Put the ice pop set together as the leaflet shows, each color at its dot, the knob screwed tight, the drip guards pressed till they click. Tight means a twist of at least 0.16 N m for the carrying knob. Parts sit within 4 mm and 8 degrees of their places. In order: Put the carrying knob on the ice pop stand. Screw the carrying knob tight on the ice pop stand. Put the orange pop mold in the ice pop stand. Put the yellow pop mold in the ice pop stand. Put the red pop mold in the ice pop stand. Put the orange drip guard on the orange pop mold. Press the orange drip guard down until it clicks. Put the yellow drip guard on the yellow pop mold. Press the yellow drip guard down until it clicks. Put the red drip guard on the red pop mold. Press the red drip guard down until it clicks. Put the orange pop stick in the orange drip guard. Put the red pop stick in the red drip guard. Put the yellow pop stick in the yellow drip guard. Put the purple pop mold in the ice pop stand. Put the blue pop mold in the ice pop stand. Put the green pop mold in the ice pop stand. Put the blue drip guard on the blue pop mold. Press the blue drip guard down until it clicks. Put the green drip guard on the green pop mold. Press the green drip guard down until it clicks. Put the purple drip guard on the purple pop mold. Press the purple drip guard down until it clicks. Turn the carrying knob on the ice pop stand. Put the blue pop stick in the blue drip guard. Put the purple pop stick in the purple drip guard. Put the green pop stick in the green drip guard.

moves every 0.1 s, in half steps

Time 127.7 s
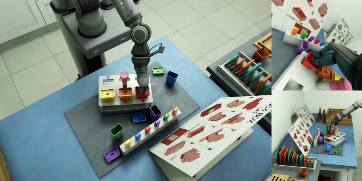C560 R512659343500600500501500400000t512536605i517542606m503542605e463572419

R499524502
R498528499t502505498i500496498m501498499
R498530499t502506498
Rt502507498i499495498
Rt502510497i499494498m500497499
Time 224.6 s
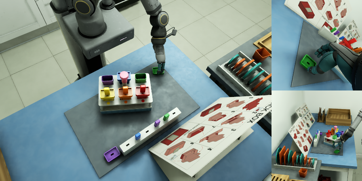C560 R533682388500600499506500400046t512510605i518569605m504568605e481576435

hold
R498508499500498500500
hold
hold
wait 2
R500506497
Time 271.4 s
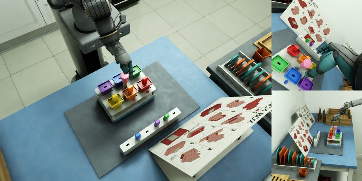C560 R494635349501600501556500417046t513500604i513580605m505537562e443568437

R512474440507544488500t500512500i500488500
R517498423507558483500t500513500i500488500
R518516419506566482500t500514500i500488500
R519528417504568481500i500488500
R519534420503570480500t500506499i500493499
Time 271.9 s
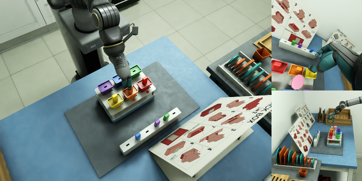C560 R497635335513599503518501402020t513517605i513563605m505537562e443572425

R518536421500570480500t500497500i500499500
R518536421497570480500t500501500i500498500
R520536423495570479500t501510498i501488498m500500499
R520536423493572480500t500501500i500499500m500500501
R519536424493572480500t500507499i500494499m501500500
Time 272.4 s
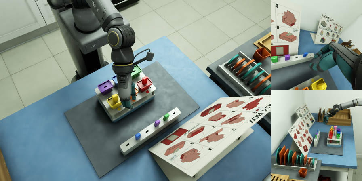C560 R502642319526596492470500405012t513522604i513557605m505536562e452579413

R520538425490572480500t499496501i499504501m500500501
R518542429489570482500
R518548431487570483500
R517558440485568486500t500498500
R515566449485564486500
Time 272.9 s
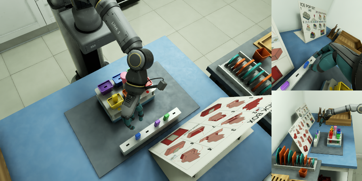C560 R505652304528592472429500429016t512519604i513559605m505536563e465592403

R512566464487548490500
R505558479492532494500e529560477
R502538491e512534487
hold
hold
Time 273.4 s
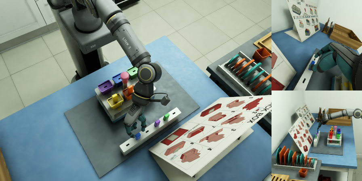C560 R506661301526589463417500444016t512519604i513559605m505537563e472604399

hold
hold
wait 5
R499510502
R499520502
R497528500
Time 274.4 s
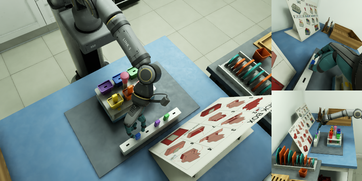C560 R506662301526589463418500443016t512519604i513559605m505537563e472604399

R498528499
R498522499498500499500
R498516499
hold
hold
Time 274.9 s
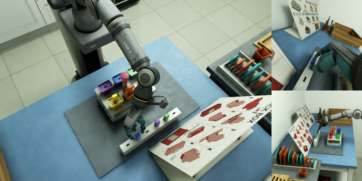C560 R506666301526589462417500444016t512519604i513559605m505537563e472605398

hold
Rt500503500i500498500
R500500500t500505500i500495500
hold
Rt500504500i500495500
Rt500504500i500495500
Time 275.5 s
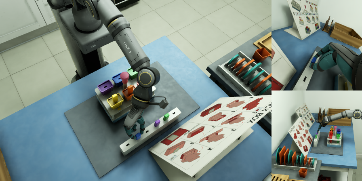C560 R506666301526589462417500444009t512523604i513554605m505536563e473605398

Ri500495500
Rt500502499i500497499m500500499
Rt501506498i501493497m500500498
Rt501509497i502491496m500500497
hold
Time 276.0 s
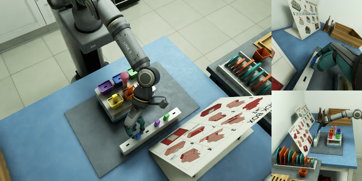C560 R506666301526589462417500444008t513524604i513552605m505537561e473605398

Rt501510498m500500497
hold
Ri501491498m500500497
hold
hold
R499476502m500500497
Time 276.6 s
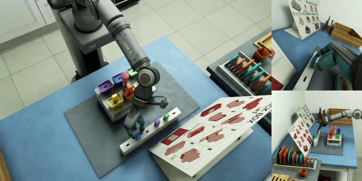C560 R506666301526589462417500444007t513525604i513553605m505537557e473605398

R499448502
R499410502
R496382502m500501498
R491366516
R482360534
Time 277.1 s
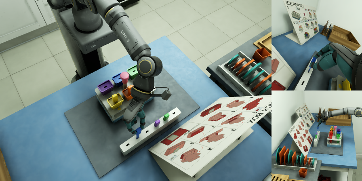C560 R506652301526589462417500444008t513525604i513553605m505537554e471599401

R469372562
R457390588
R445414611502502501500e437390595
R437432625
R434450633
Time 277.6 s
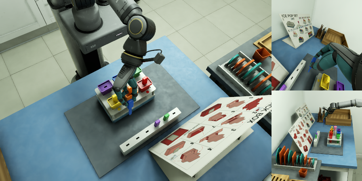C560 R498628318526589462417500444008t513525604i513553605m505538553e461579416

R433462637
R432480639
R433496634
R443524614
R456548589
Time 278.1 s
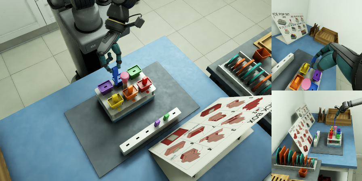C560 R485624345526589462417500444008t513525604i513553605m505538553e448567442

R471560556
R485558531
R493540512
hold
hold
